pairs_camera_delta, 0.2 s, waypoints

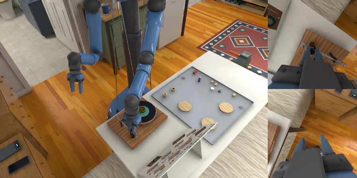R -376 11 1272, -4 90 43, -96 -15 22, 50. L -12 237 1124, 0 76 65, -87 -32 38, 17. Base. Camera 1109, -6 -68 -73

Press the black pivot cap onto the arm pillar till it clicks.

R: position x=+0 y=+0 z=+0 rotation rx=-0.1 ry=-0.1 rz=+0.0 | L: position x=+1 y=+1 z=+2 grip=-17 | base forward=+0 left=+0 turn_left=+0.0
